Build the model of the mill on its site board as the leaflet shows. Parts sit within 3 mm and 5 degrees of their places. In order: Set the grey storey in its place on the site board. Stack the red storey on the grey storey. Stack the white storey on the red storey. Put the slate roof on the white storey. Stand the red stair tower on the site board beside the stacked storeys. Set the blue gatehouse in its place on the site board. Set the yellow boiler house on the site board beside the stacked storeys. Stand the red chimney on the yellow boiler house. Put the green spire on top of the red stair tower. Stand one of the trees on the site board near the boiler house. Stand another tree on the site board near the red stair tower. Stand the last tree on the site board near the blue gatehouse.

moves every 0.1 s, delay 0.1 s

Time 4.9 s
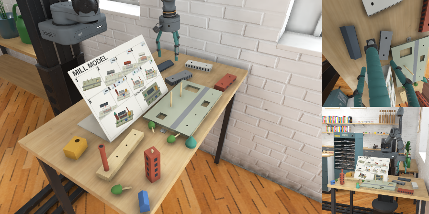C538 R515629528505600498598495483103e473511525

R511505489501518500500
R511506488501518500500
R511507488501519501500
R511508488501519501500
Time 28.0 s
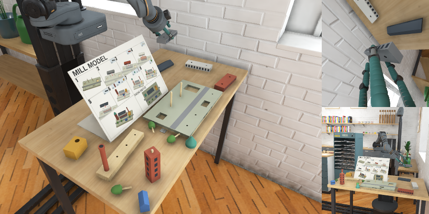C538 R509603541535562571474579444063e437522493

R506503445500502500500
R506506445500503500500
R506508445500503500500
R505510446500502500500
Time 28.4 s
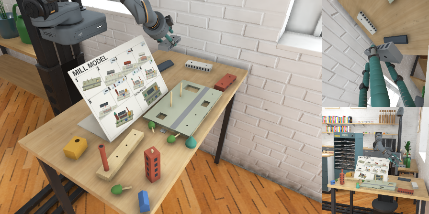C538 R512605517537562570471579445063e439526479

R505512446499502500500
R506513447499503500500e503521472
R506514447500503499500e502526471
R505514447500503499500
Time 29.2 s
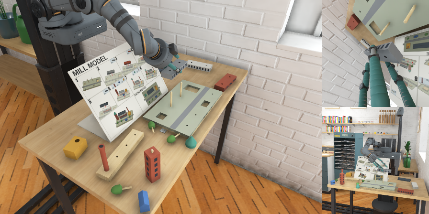C538 R516616471541562567468579447063e444548454

R504519474
R502516487499501500500
R501509496
R500503499499501500500
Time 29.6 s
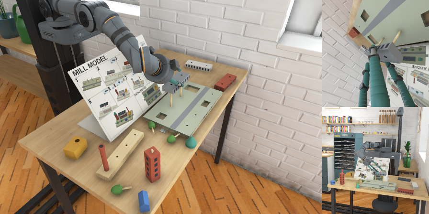C538 R517624461542562567468579447063e447556450

hold
hold
hold
hold
hold
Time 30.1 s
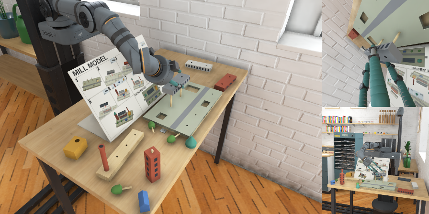C538 R517624461542562566467578447063e446556450

R500499500
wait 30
R500504501
R500508501501500500500
R500508501
R500506500
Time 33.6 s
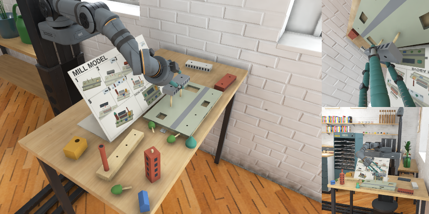C538 R517626461542562566467579448063e447558450

hold
hold
R500500500
hold
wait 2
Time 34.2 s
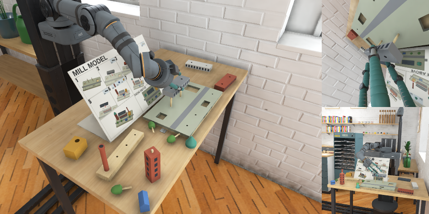C538 R517627461542562566467579448063e447558450

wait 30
R500512500
R500524500
R500532500
R500531500
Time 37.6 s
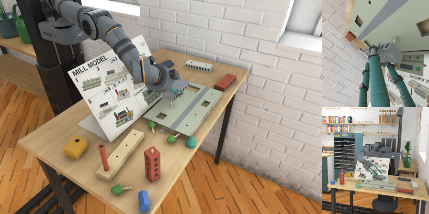C538 R517636462542561567467579448063e448565450

R500526500
R500519500
R500513500
R499508500
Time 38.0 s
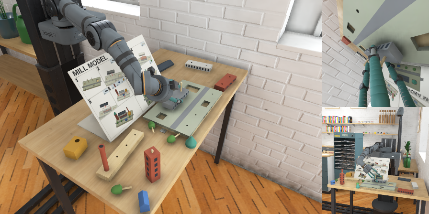C538 R517645462542561567467579448063e449573450

R499504500
hold
hold
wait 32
R500501500500500500511
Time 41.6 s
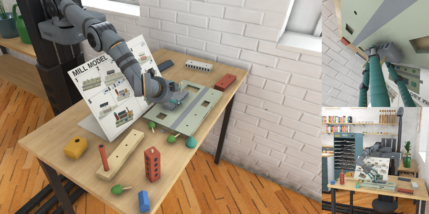C538 R517646462543561567467579448063e450573450

R500500501
R501498501
hold
hold
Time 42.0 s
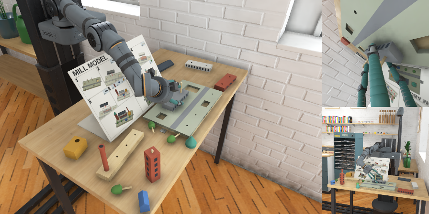C538 R517645462543561567468579448074e450573450

hold
R496490494
R493478490e490486495
R491465490500501500500
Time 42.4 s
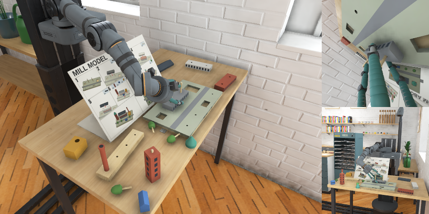C538 R517642460543561566467579448074e448570449

R493457498
R502459514501503499500
R512467532501505499500
R520479541501507500500
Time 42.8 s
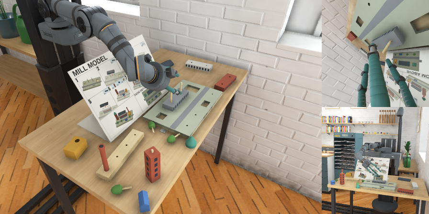C538 R516626463546561565466579450074e443553452

R526488542502508500537
R531498541502508499500
R534504539502508498500
R536506537502509498500
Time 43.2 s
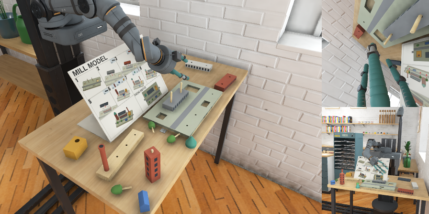C538 R528622481553559560461580455083e447546464

R538507535501509499500
R541507532501509499500
R543507530501509498500
R545507527501509498500
